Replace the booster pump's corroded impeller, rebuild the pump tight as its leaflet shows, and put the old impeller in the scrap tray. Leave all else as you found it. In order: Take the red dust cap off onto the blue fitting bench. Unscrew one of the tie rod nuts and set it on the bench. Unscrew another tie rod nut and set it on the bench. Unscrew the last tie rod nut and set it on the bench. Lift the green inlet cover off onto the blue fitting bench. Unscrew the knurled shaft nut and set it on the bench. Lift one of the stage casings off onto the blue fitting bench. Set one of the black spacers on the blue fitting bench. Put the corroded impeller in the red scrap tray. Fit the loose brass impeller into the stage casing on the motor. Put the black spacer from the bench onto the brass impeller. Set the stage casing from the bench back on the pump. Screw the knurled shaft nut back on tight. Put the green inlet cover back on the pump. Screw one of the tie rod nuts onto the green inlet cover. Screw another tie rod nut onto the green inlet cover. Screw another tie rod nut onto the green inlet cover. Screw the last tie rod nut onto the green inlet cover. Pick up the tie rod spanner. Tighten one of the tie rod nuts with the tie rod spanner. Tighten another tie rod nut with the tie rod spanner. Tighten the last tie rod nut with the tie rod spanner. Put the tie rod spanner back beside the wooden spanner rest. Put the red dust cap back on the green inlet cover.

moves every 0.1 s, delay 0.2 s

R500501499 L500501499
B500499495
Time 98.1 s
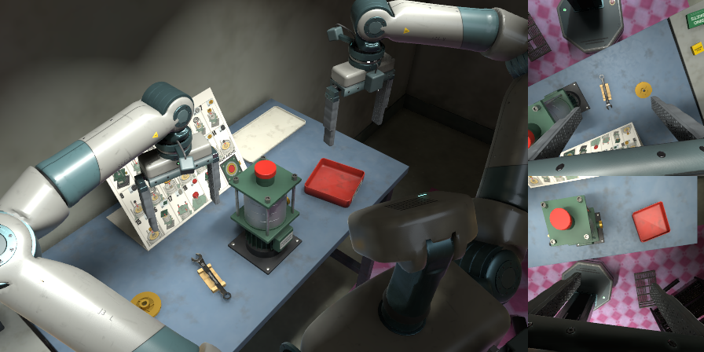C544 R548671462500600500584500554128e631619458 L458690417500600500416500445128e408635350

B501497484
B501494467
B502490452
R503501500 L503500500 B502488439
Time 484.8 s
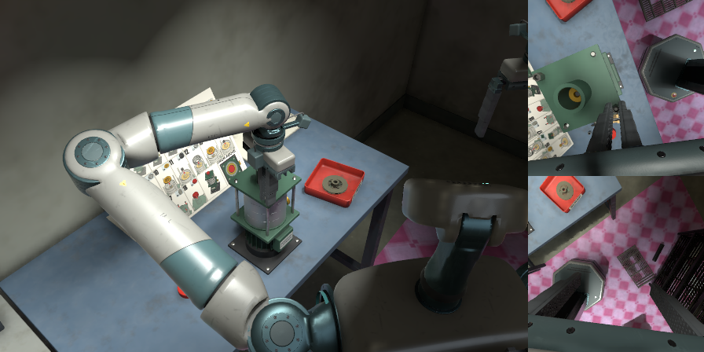C544 R635671464500600501599500515128e701630416 L501709445500600500531500405012e425649408

L500500500500583501500
L500500500500583501500e500515508
L499500500501583501500
L500500500501582500500
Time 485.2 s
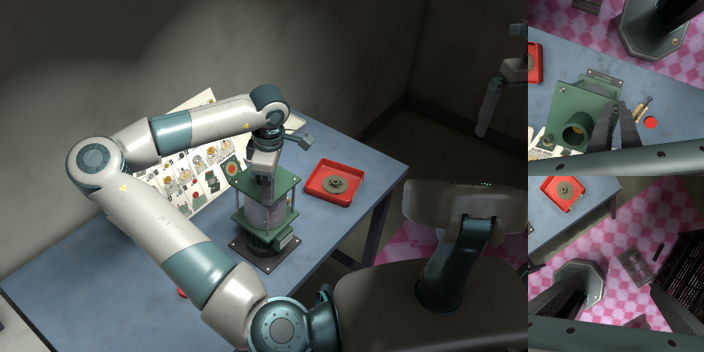C544 R635671464500600501599500515128e701630416 L501709445500600500458500409012e424654411

L500500500501582500500e500517507
L500500500501582500500
L500500500501582501500e501515507
L500500500501582501500
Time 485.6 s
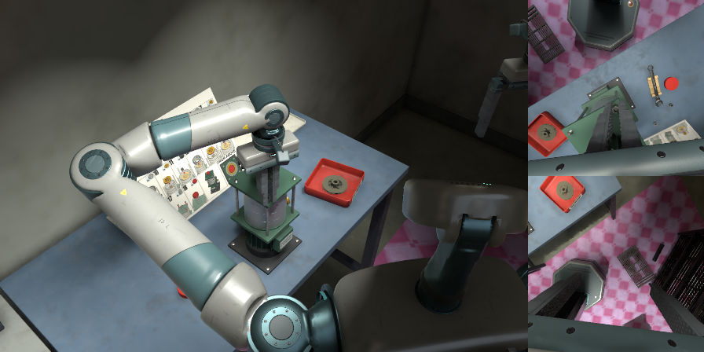C544 R635671464500600501599500515128e701630416 L501709445500600500402500482012e424659413

L500500500501579501500
L500500500501573501500e502514507
L500500500501558501500
L500500500500538500500
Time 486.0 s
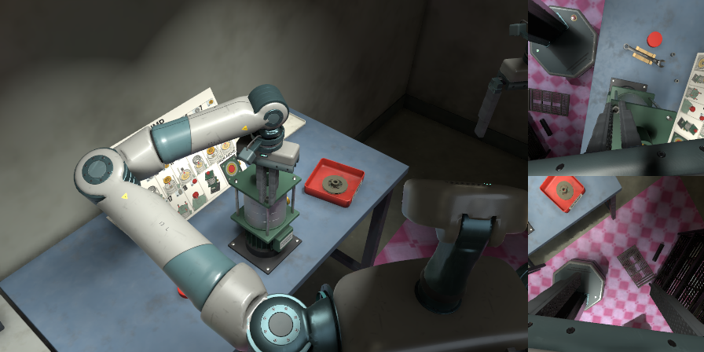C544 R635671464500600501599500515128e701630416 L500709445500600500420500560012e425665415

hold
hold
hold
hold
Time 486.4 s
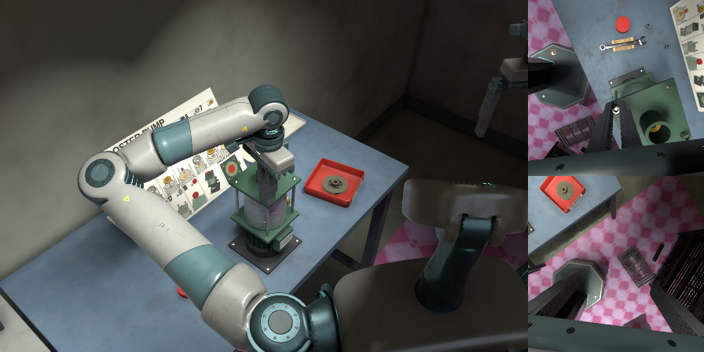C544 R635671464500600501599500515128e701630416 L500709445500600500444500583012e425667416

hold
L500500500501499500510
L500500500501499500509
hold
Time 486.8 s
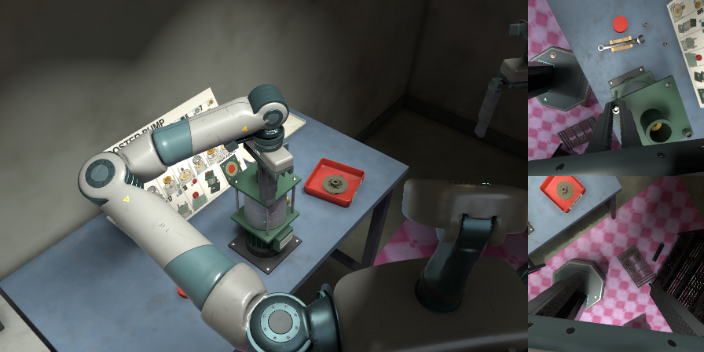C544 R635671464500600501599500515128e701630416 L500709445500600500445500583022e425667416

L500501498500500500500
L500501499500489500500
L500501499500467500500e500491497
L500501499500444500500
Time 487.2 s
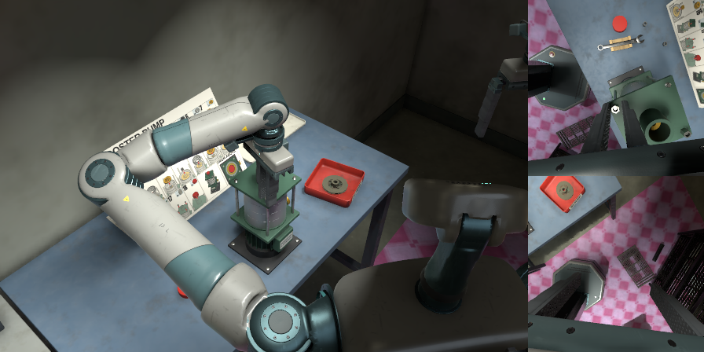C544 R635671464500600501599500515128e701630416 L500709445500600501443500582021e425666416

L500501499500429500500
L500500499500422499500e499483493
L500500499500419499500
L500500499500418499500e499479491
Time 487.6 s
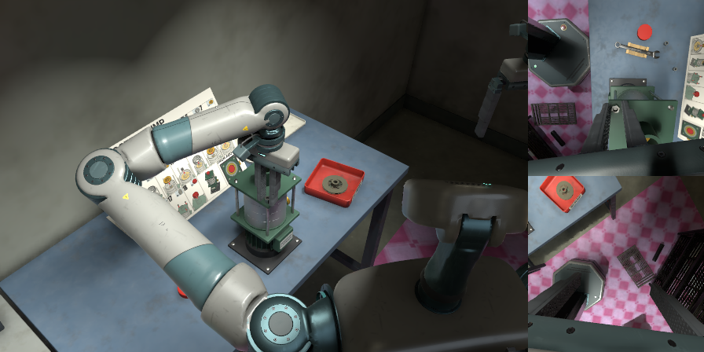C544 R635671464500600501599500515128e701630416 L501709445500600501406499534021e425663414

L500501499500418499500
L500500499500418499500
L500500499500418499500e500482492
L500500499500417499500
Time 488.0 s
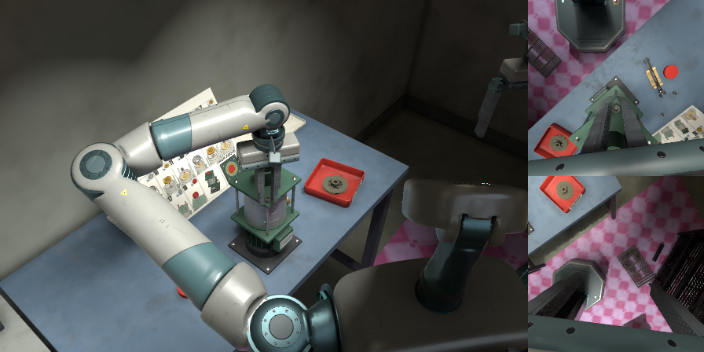C544 R635671464500600501599500515128e701630416 L501709445500600500413500451021e424657412

L500501499500417499500
L500501499500417499500e501481491
L500501499500418500500
L500500499500418500500
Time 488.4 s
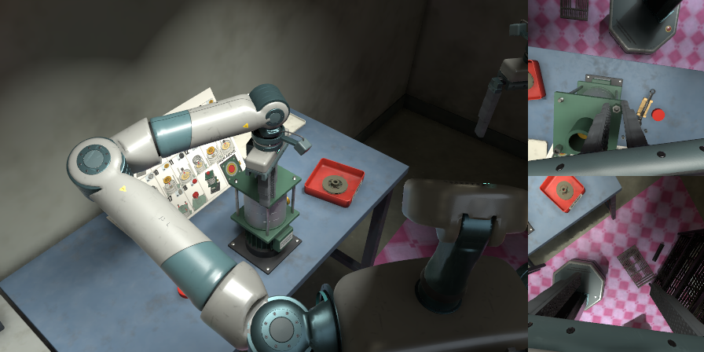C544 R635671464500600501599500515128e701630416 L501709445500600500480500402021e424652410

L500500498500418500500e503481492
L500500498501418499500
L500500499501417499500
L500500499501416499500e504479491
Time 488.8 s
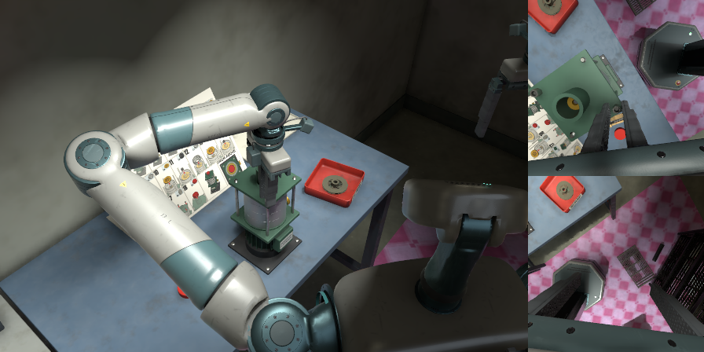C544 R635671464500600501599500515128e701630416 L501709445500600500560500420021e425646407

L500501499500425500500
L500500499500441500479
L500501499500461500500
L500500499500478500500
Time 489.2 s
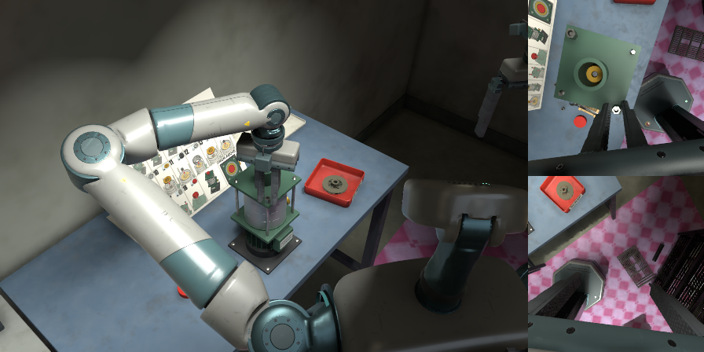C544 R635671464500600501599500515128e701630416 L501709445500600500600500493013e426641405

hold
hold
L500500499500514500500
L500500499500539500500e498508503
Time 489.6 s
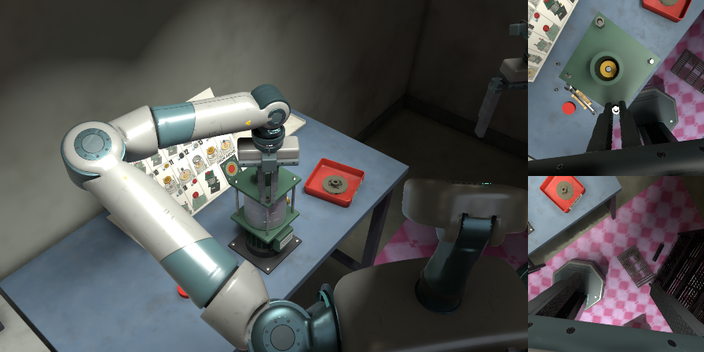C544 R635671464500600501599500515128e701630416 L501709445500600500600500507012e426640404

L500501499500562500500
L500501499500576500500
L500501499500582500500e497519508
L500501499500584500500
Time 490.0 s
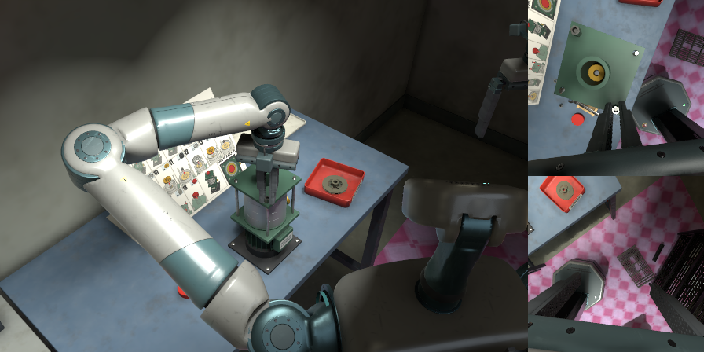C544 R635671464500600501599500515128e701630416 L501709445500600500586500449012e425643406

L500501499500585501500
L499501499500585501500e498518508
L499501499500585501500
L499501500500585501500
